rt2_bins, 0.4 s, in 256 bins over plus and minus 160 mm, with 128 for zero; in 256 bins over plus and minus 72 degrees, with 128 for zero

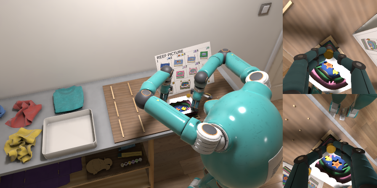R 285 -98 100, -2 0 -100, -27 96 1, 16, tips 0 -16 145, 12 16 146, -12 18 147. L 465 -13 100, 0 0 -100, 35 -94 0, 16, tips 0 16 145, 12 -17 146, -12 -17 146. Base. Camera -181 785 1174, 52 -48 -71, -70 -71 -4

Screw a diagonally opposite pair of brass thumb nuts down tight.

0 126 128 128 126 128 39 253 128 128 128 128 128 128 128 128 128 126 128 128 128 129 39 252 128 128 128 128 128 128 128 128 128 128 128 128
